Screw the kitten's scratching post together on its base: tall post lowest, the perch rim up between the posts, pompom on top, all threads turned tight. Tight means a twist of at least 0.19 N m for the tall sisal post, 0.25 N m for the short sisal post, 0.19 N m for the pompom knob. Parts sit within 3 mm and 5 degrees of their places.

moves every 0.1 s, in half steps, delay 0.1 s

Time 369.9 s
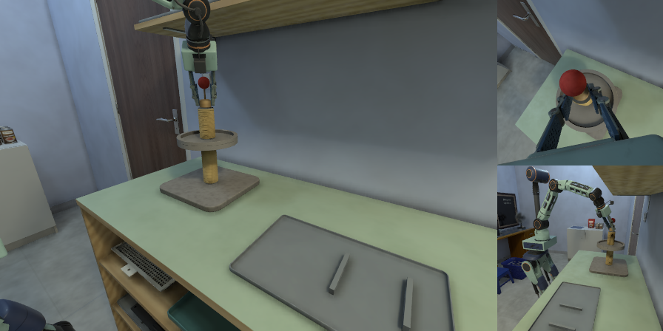C521 R463516451505582557600500493038e390440362

R497502500497586500500
R497504500497578500500
R500504500498574499500
R502504501498572499500
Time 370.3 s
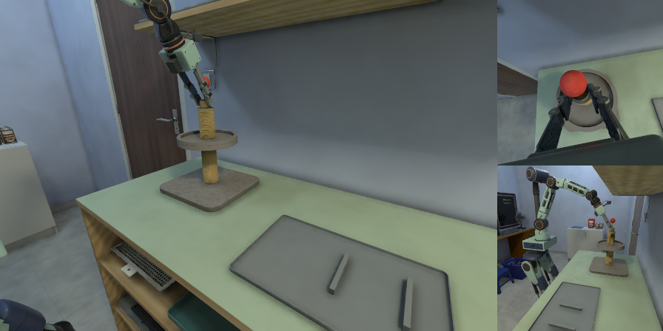C521 R461516452535582545578500438038e375436363

R503502500498574499500
R504502501498578499500e444528578
R506502499498582499500
R508500499497594498500
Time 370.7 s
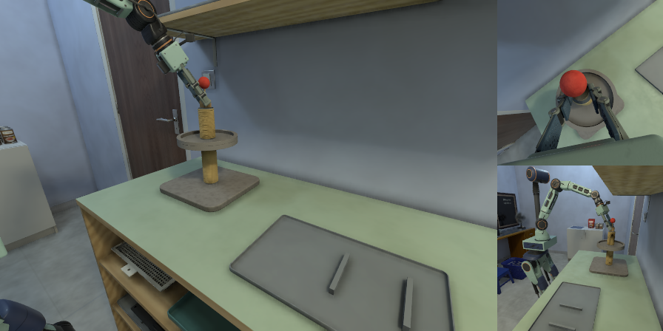C521 R461516453553582519533501406038e364441378

R508500499497594498500
R508500496498562496500
R509500492498526496513
R507500491498510499500
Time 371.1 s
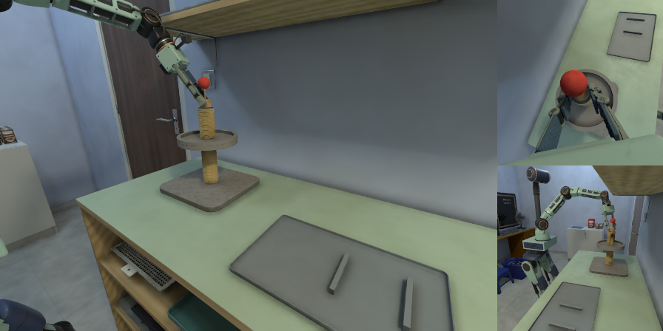C521 R461516454557582493487500401040e362453394

R507500491498496499500
R502502494500450500500
R499502494500408503500
R499500492500402503500
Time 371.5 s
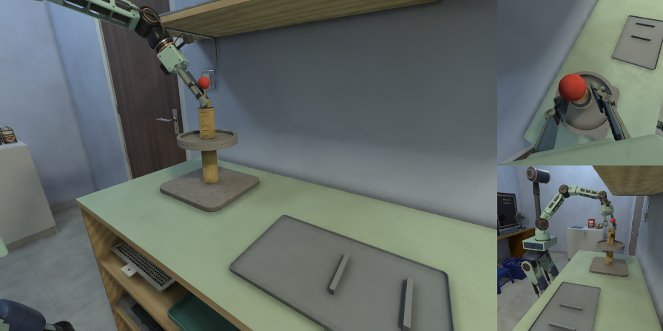C521 R462517453556582511520500402051e363444383

R501500496502412501500
R498502499500420503500
R500498497500424503500
R502498497502426501500
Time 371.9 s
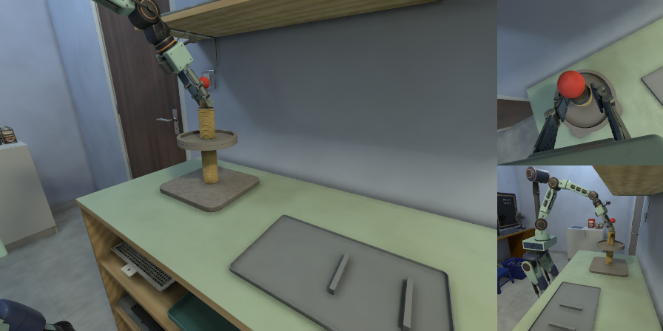C521 R462517452540582541572499431051e374436364

R504498498502426501500
R506498499502420501500
R506498502502412504500
R506498502502412504494e588540520
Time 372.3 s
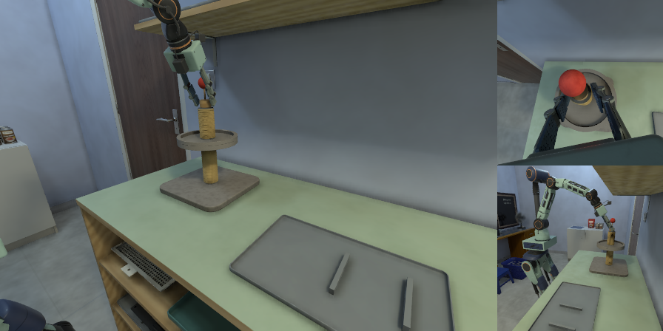C521 R463517451510583555599499483051e388439361

R504498501503424502500
R502500501503440502480
R503500500502464501500
R500500500502482501500
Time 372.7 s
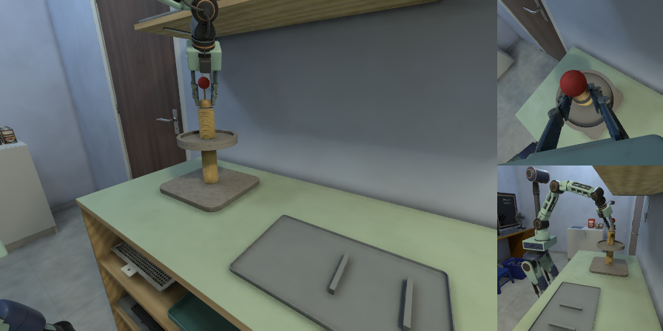C521 R464516451485582555596500527039e402447365

hold
hold
R496502499499544502500
R494502498497586500500
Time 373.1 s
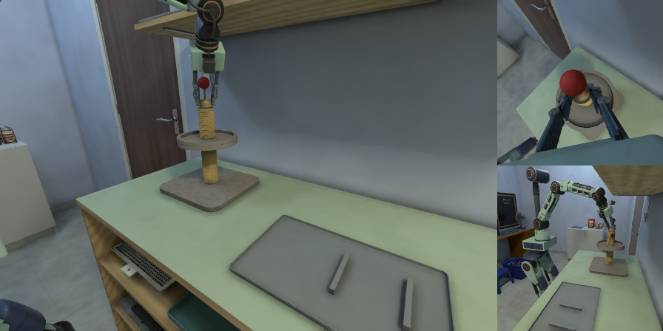C521 R464516451489582556598500519038e399445364

R493502499498596499500
R496504499497586500500
R498504499497580500500
R500504500497576500500
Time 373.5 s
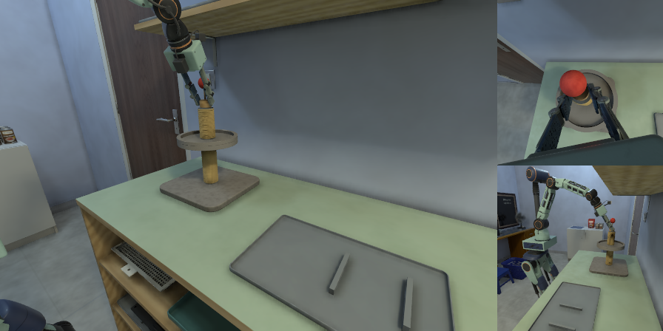C521 R462516452527582551589500454038e380436361

R501504498498572499500
R503504500498574499500
R504502498498576499500e448522571
R506502499498580499500
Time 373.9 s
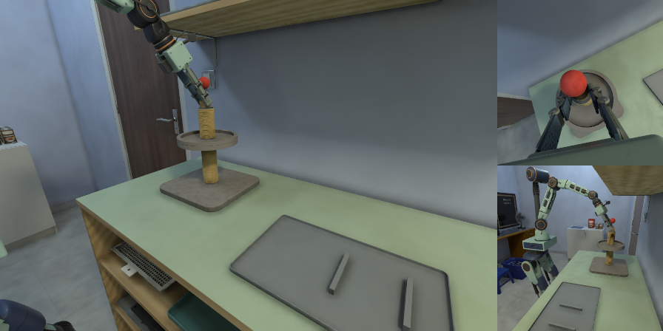C521 R461516453549582530552501415038e369438370

R508502499498590499500
R510500497498598499500
R508500496497578498500
R509500492498540496513
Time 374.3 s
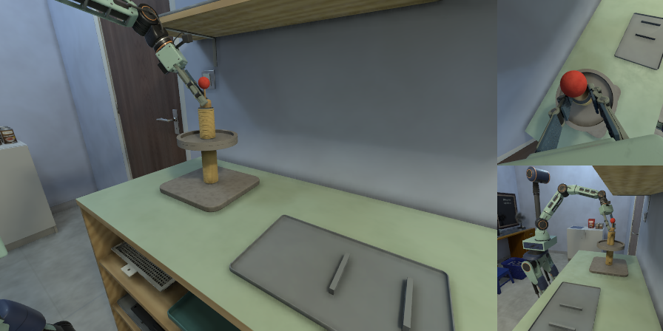C521 R460517454556583496492500400038e363451392

R509500489500516497500
hold
R505500494498470499500
R501502496499420502500
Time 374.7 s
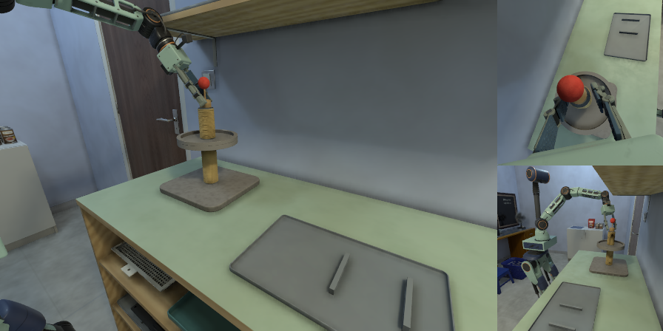C521 R462517453557582496494500400052e362451391

R499500492500400503500
R501498493502408501500
R500500497500420503500
R500500497500424503500
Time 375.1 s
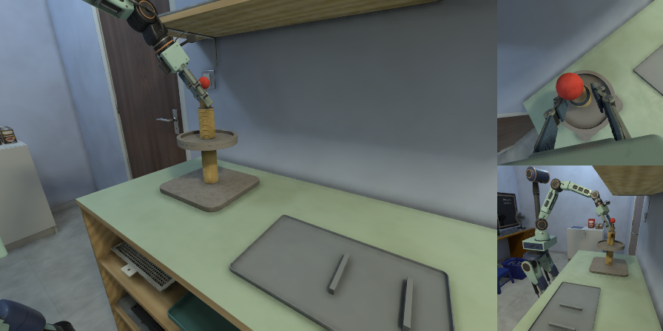C521 R462517452547582532557500418052e370437368

R502498497502426501500
R504498498502428501500
R503498500502426501500
R506498499502418501500
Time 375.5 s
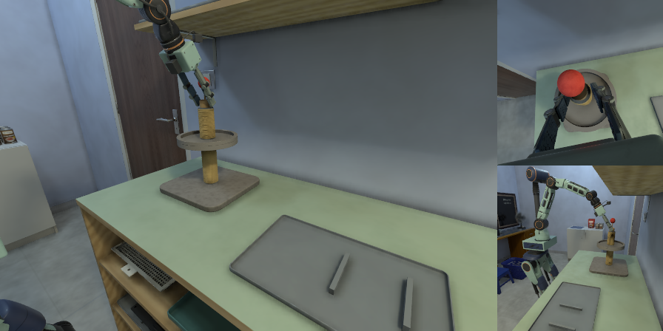C521 R462517451524582551591499459052e382437360

R507498501503410502494e585532515
R506496502503416502500
R503498502503430502479
R503500500502452501500
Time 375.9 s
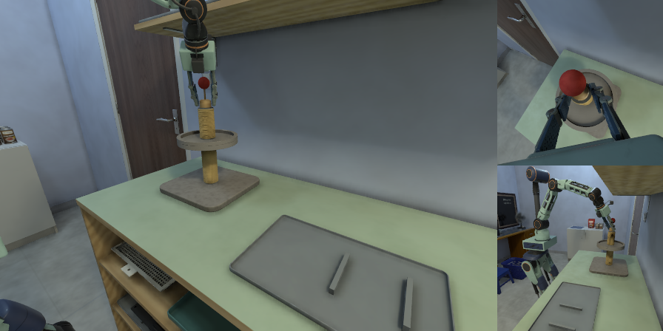C521 R464516451490582556598500518040e399444364

R501500498502474501500
R497502500500516500500
R494502501498566499500
R493502499498592499500
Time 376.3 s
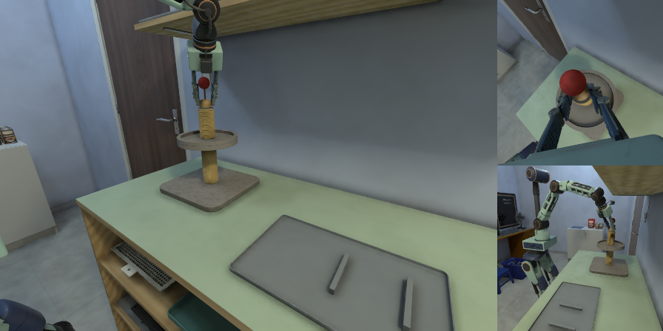C521 R463516451496582557600500507039e395442363

R494504501498590499500
R497504500497584500500
R500504500497576500500
R502504501497572500500
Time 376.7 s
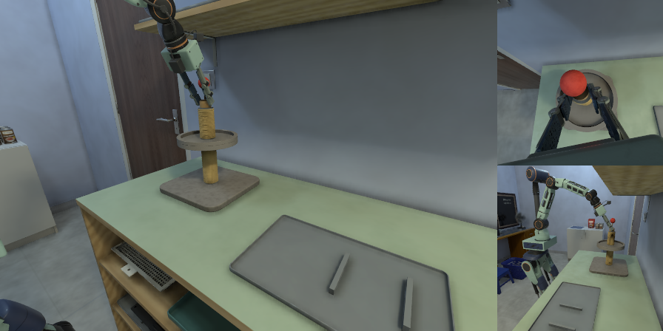C521 R462516452531582548584500446038e378436361

R503504500498572499500
R504504501498574499500
R506504499498578499500
R508502499498584499500e453548600
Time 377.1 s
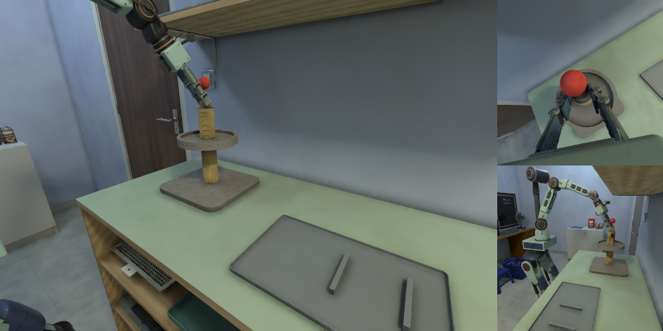C521 R461516453551582526544501410038e368439372

R510502497497596498500
R510500497497590498500
R511500493498554496500
R510500490498522496513
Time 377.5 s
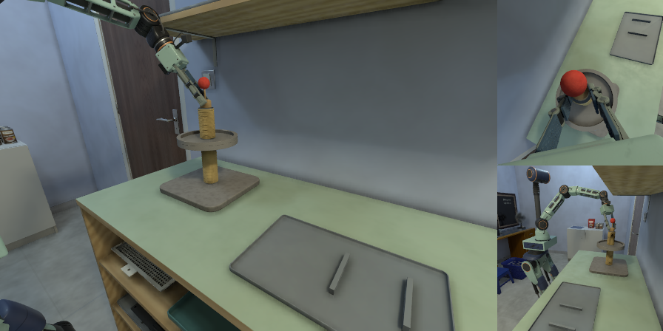C521 R460516454556582494489501401038e363452393

R511500489498510499500
R509500489497488500500
R503502492499440502500
R499500494500404500500
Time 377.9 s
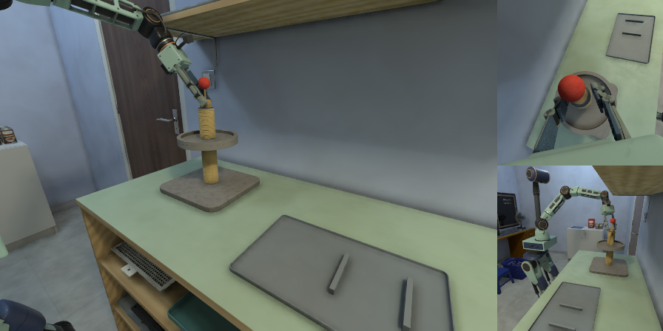C521 R462517453557582502505500400052e363448387

R499500492502404501500
R501502496500414503500
R501502498500422503500
R501496498502426501500
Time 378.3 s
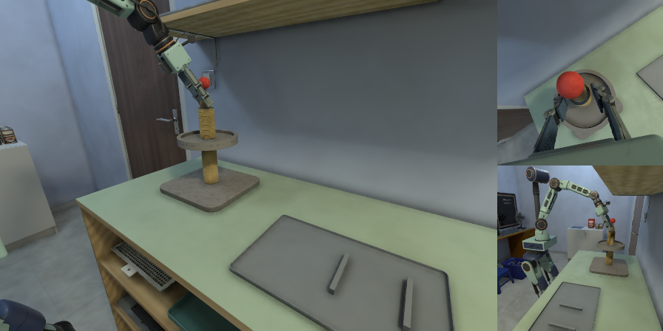C521 R462517452544582536565500424052e372437366

R502496497502428501500
R503498500502428501500
R504498501502420501500
R504498501502414504500
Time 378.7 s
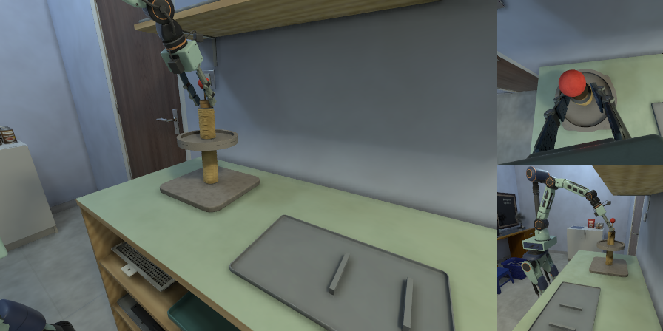C521 R463517451519582554595499468052e384437360

R507498501502412504494
R507500501503424502500
R503500500503444502478
R500500500502466501500e538526519
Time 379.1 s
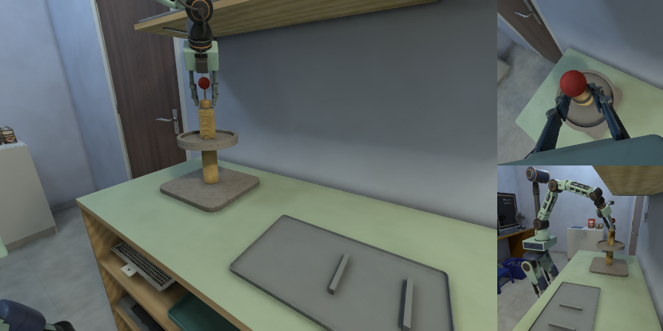C521 R464516451487582556598500522039e401446363

R497500500500496500500
R494500501498546499500
R492502501498584499500
R492502501498594499500
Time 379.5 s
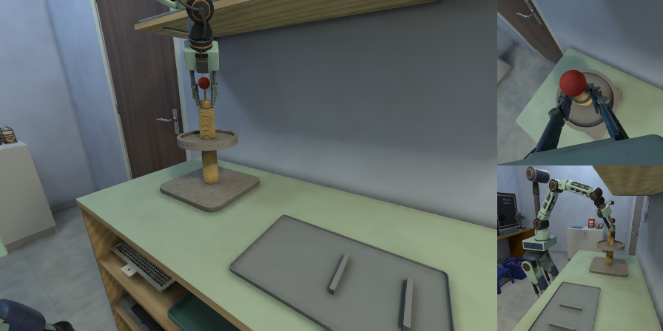C521 R463516451502582557600500496038e392440362

R494502501498588499500
R497504500497580500500
R499504502500574500500
R500502500500570500500
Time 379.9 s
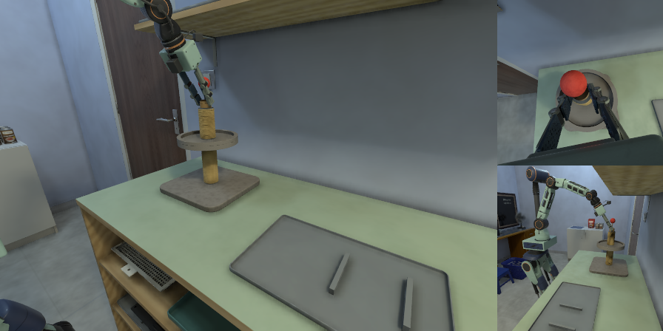C521 R462516452535582546580500439038e376436362

R502502501498572499500
R503502500498576499500
R506502499498580499500
R507500501498592499500
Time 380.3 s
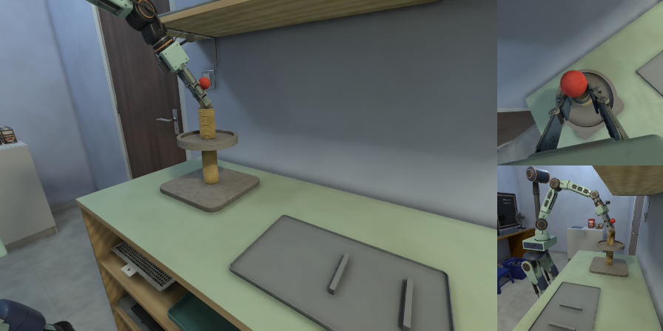C521 R461516453553582521536501407038e367440375

R508500499498598499500
R508500496498570496500
R508500493498532496513
R507500491500512497500
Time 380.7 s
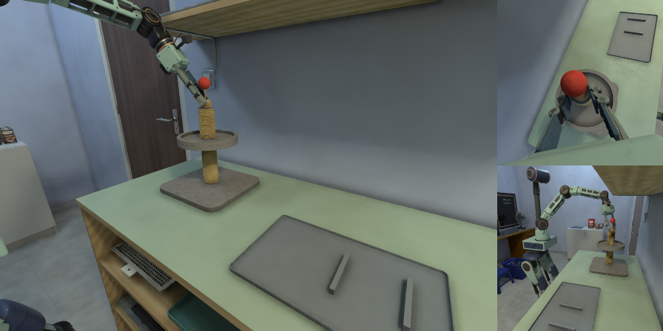C521 R461516454557582493488500401041e364452393

R506500492498502499500
R502500497500460500500
R501500496499412502500
R499498489500402503500
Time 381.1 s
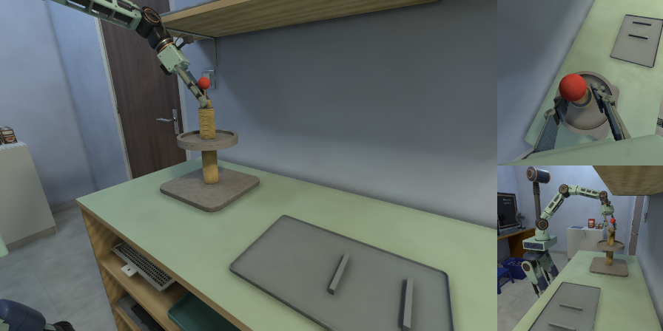C521 R462517453556582509517499401051e365444382

R499500494502414501500
R500502497502422501500
R500500497500426503500
R502498497500428503500
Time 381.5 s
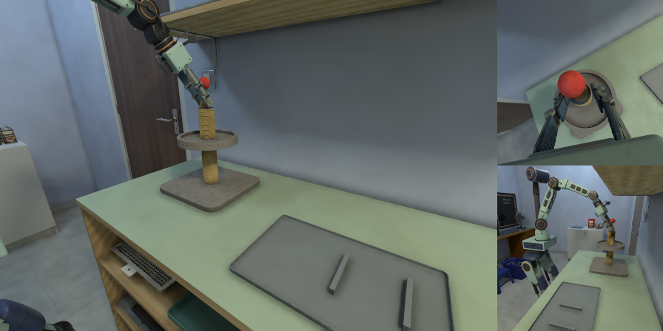C521 R462517451541582539569500428051e374436364

R504498501502428501500
R504498501502426501500e555510487
R506498499502418504500
R506498502503412502494
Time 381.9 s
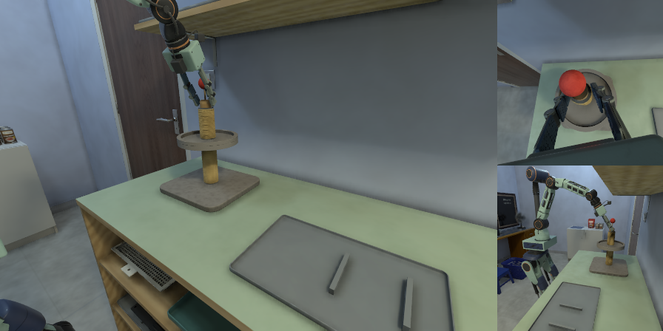C521 R463517451514583555597499477051e387438360

R507498501503420502500
R503500500503434502481
R501500498502454501500
R500502500500474500500
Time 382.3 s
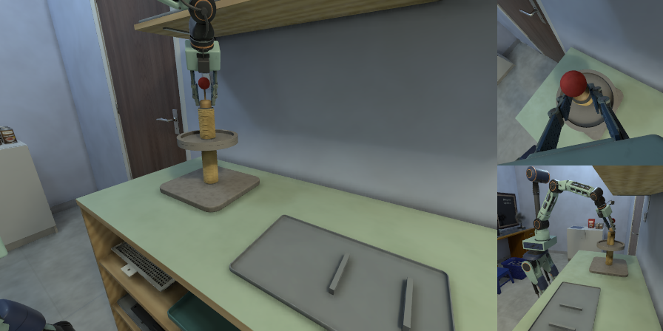C521 R464516451486582556597500525039e402446364

R498502499500490500500
hold
hold
R496502499497544500500
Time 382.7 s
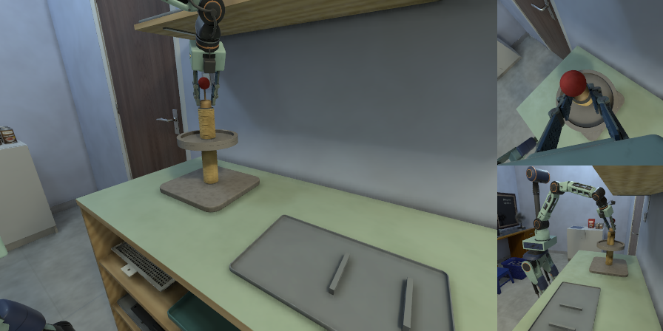C521 R464516451483582555596500530039e404447364

R494502498497586500500
R494504498498598499500
R496504499497586500500
R498504499497580500500
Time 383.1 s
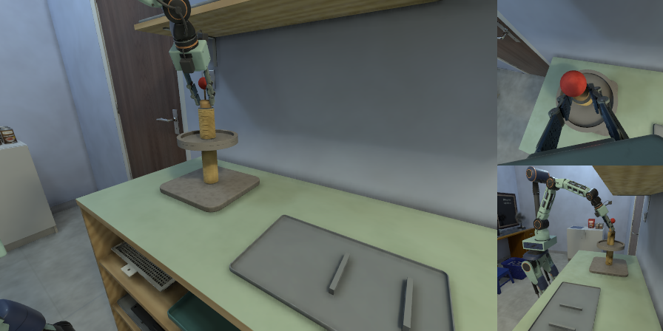C521 R463516451519582554594500467039e384437360

R498504499497576500500
R501504498498574499500
R501504498498572499500
R504504498498576499500e449520569
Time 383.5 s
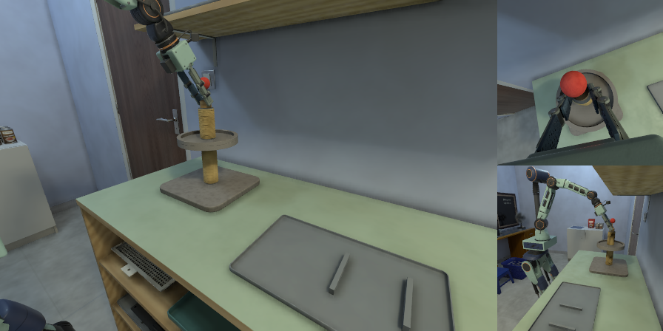C521 R461516452544582537563501423039e373436365

R507504498497580500500
R507502498497590498500
R510502497497600498500
R509502495497576498500
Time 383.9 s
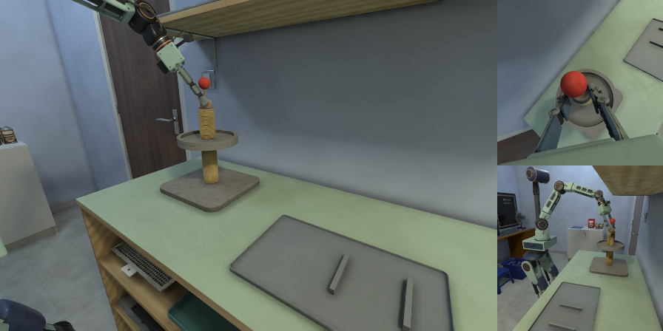C521 R461516454556583503505501400039e364447386

R509502492498538496500
hold
R509502489498504499500
hold
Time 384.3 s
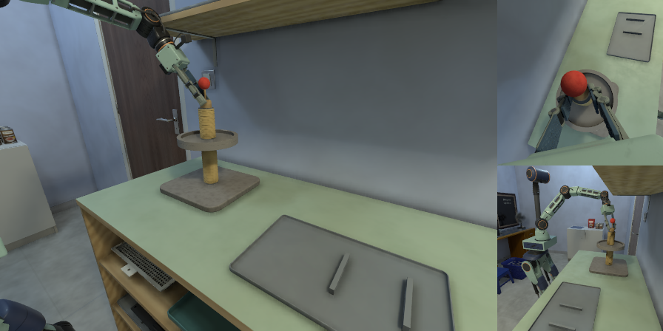C521 R461516454557582494489501401038e364451392

R509502489498506499513
hold
R507502491497506500500
R502500497499470502500
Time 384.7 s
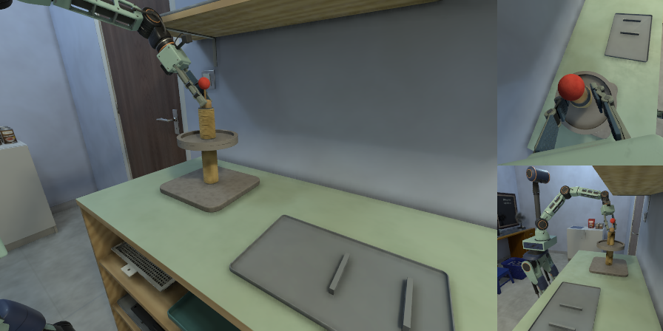C521 R462517453557582492486500401052e364452393

R501502496499420502500
R499498489502402501500
R501498493502410501500
R500500497500420503500
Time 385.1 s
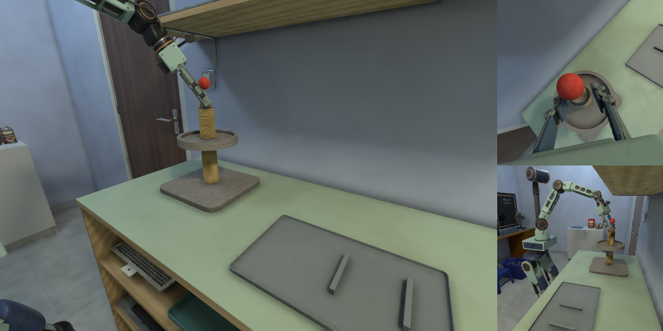C521 R462517452551582525545500411052e368439372

R500500497500426503500
R502496497502426501500
R504498498502428501500
R503498500502428501500
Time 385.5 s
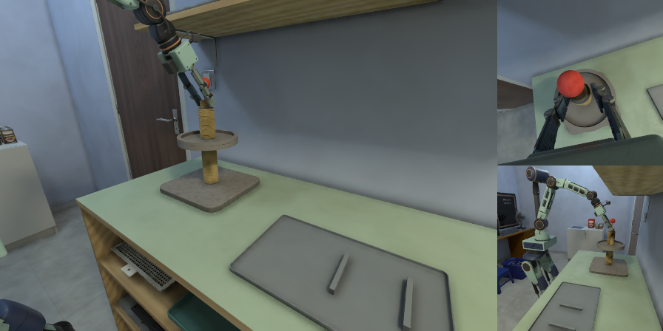C521 R463517451531582548584499446052e379436361

R503498502502418501500
R506498502503410502500
R507498501503416502494
R506498499503430502500e577544524
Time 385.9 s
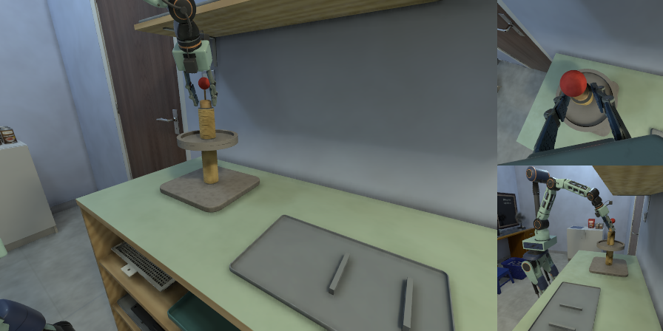C521 R464517451498582557600500505050e396442361

R502500501502450501480
R500502500502472501500
R500500500502488501500
R498500499500496500500
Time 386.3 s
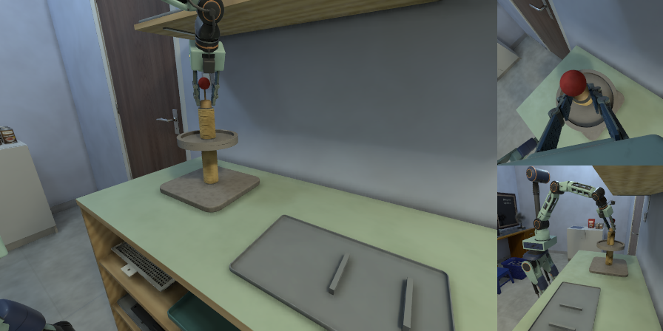C521 R464516451483582555596500529039e404447364

hold
hold
R496502499498544499500
R493502499498588499500
R493502499498598499500
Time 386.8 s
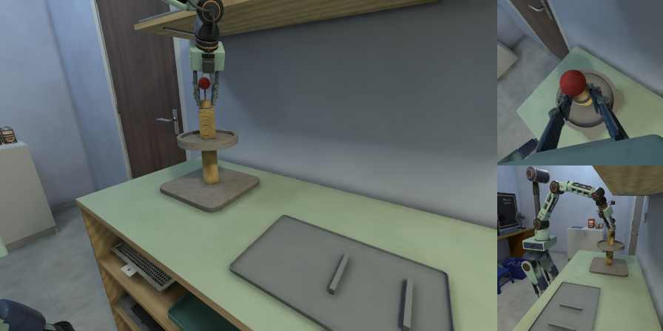C521 R464516451495582557600500508038e393440361

R497504500497584500500
R498502499497574500500
R500502500500560500500
R503502500500546500500
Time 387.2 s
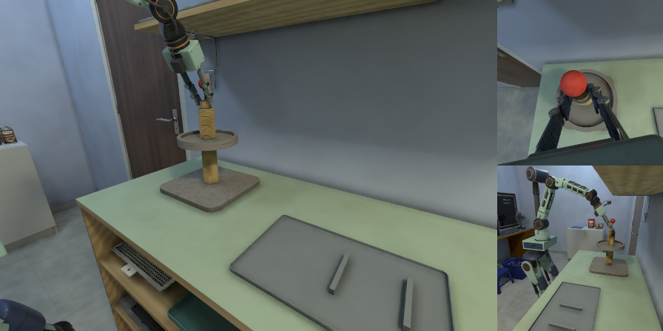C521 R462516451529582550587500450038e379436360

R504502498498540499500
R504502498498540499500
R505502496498542499500
R507502498498542499500
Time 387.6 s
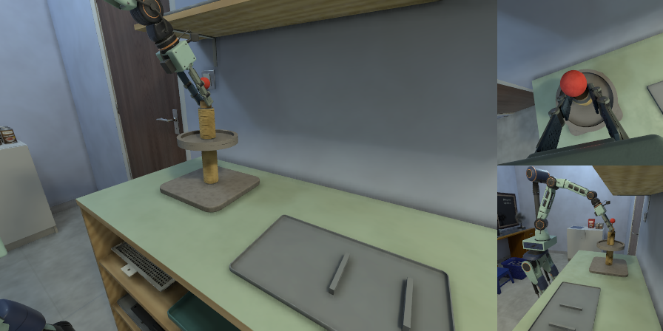C521 R461516452542582540569500427038e373436364

R507502498498542499500
R508500496498538499500
R503500500500488500500
hold
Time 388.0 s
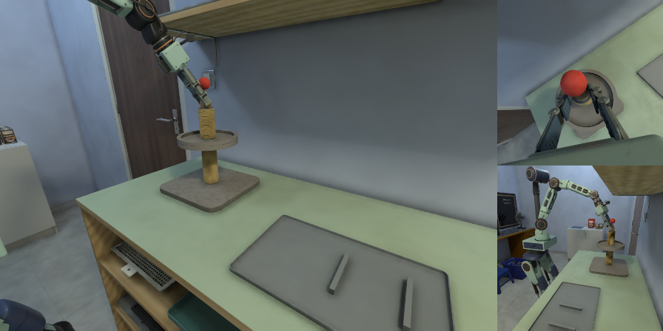C521 R461516453550582529550500413039e370437368

R502500497
hold
hold
R501500498500506500500
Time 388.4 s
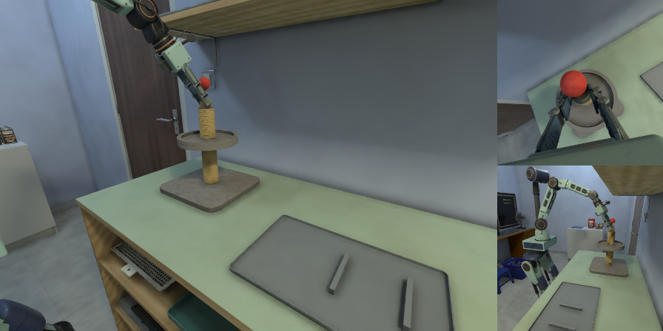C521 R461516452546582534558501419038e371437366

R503500500500512500500
R503500500498518499500
R503500500498518499500
R503500500500512500500
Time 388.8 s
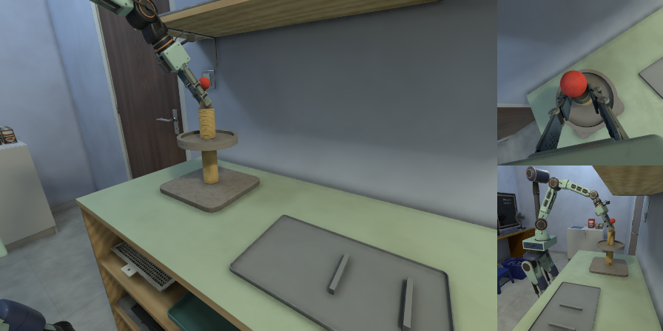C521 R461516452549582530552501414038e370437369

hold
hold
R501500498500502500531
hold
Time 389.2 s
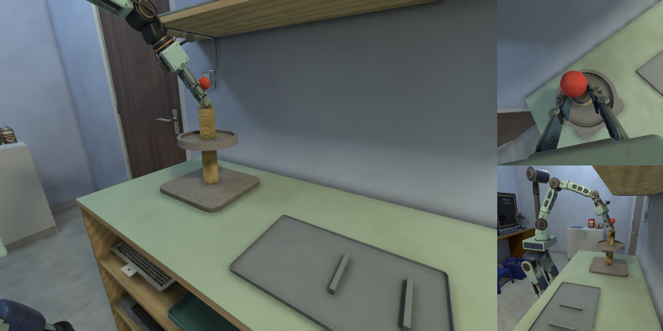C521 R461516453550582529549501413038e369438370

hold
hold
R499500502
hold
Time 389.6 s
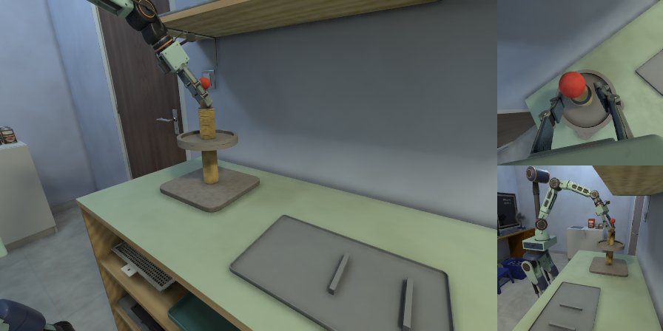C521 R461516452550582528549501413069e369438370

R488498496500500500511
R467494487
R442484480500500500526
R423478478
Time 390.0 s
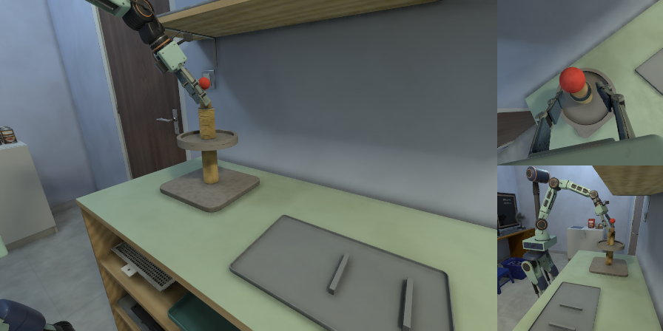C521 R457516450550582529549501413085e366435364

R414474487498502499509
R413470498
R424470507
R443476509499500502500
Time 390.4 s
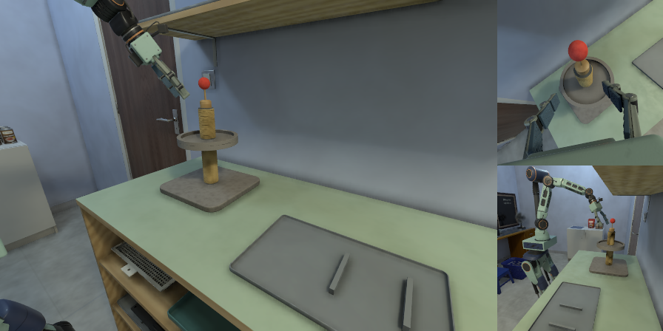C521 R439510448551581528548500412100e361432354

R464486507
R486494505
hold
R500500500
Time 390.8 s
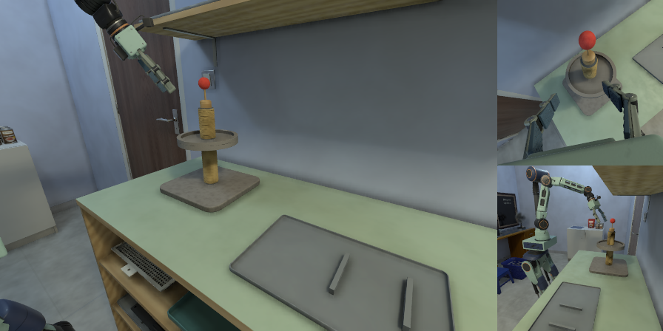C521 R432507450550582528548500412100e361431352

hold
hold
hold
hold
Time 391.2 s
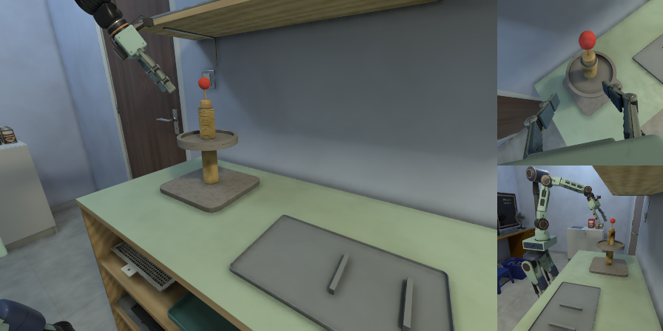C521 R432507449550582528548500412100e361431352

hold
hold
hold
hold
